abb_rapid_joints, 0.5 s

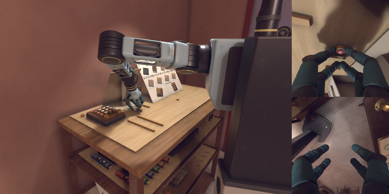R joints 122 59 -108 117 -69 99 -69, 381 -238 218, -12 -9 -99, 58 -81 0, 49, tips 19 -32 131, 19 32 131, -19 32 131, -19 -32 131. L joints 67 121 -96 119 -84 42 68, 305 500 32, 34 -9 -94, 27 96 0, 17, tips 19 17 131, 19 -16 131, -19 -8 131, -19 6 132. Torso joints 744. Base. Camera -598 250 418, 92 20 -33, 21 -98 0
T_ROB_R: MoveAbsJ [121.7,58.7,-108.2,117.4,-68.7,99.1,-68.9], vmax, fine, tool0;
T_ROB_R: g_MoveTo 48.5;
T_ROB_R: Set_thumb [18.6,-32.4,130.7];
T_ROB_R: Set_index [18.6,32.3,131.3];
T_ROB_R: Set_middle [-18.6,31.8,131.1];
T_ROB_R: Set_ring [-18.6,-31.5,130.7];
T_ROB_L: MoveAbsJ [67.0,120.5,-96.2,119.4,-84.1,42.2,67.9], vmax, fine, tool0;
T_ROB_L: g_MoveTo 17.1;
T_ROB_L: Set_thumb [18.6,17.2,130.8];
T_ROB_L: Set_index [18.6,-16.1,130.7];
T_ROB_L: Set_middle [-18.6,-7.6,131.3];
T_ROB_L: Set_ring [-18.6,5.6,131.6];
Set_torso [744.5];
Set_base [0.0,0.0,0.0];

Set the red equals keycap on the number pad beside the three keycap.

T_ROB_R: g_MoveTo 48.1;
T_ROB_R: Set_index [18.6,32.4,131.2];
T_ROB_R: Set_middle [-18.6,31.9,131.0];
T_ROB_R: Set_ring [-18.6,-32.3,130.7];
T_ROB_L: MoveAbsJ [67.0,120.6,-96.1,119.5,-84.1,42.2,67.9], vmax, fine, tool0;
T_ROB_L: g_MoveTo 0.0;
T_ROB_L: Set_thumb [18.6,4.2,125.8];
T_ROB_L: Set_index [18.6,2.9,122.7];
T_ROB_L: Set_middle [-18.6,11.4,121.3];
T_ROB_L: Set_ring [-18.6,-14.4,120.2];
